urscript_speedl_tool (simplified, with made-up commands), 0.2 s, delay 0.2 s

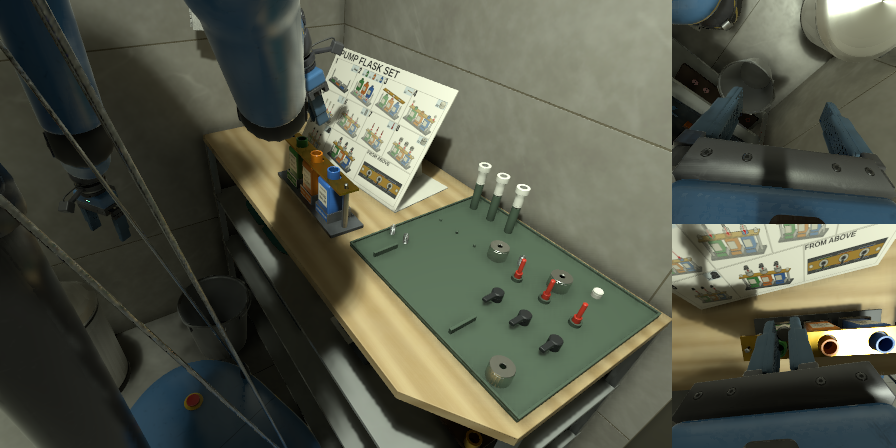R -31 387 912, 28 94 19, 56 0 -83, 17. L -578 684 842, 0 100 0, -92 0 40, 94. Base. Camera 1290, 2 61 79, 100 -2 0

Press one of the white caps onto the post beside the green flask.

right: speedl(in_tool([-0.078, -0.113, 0.022, 0.07, -0.03, -0.17]), a=5)
right: rq_move(233)
left: speedl(in_tool([0.000, 0.000, 0.000, 0.00, 0.00, 0.00]), a=5)
left: rq_move(0)
set_base([0.000, 0.000, 0.00])
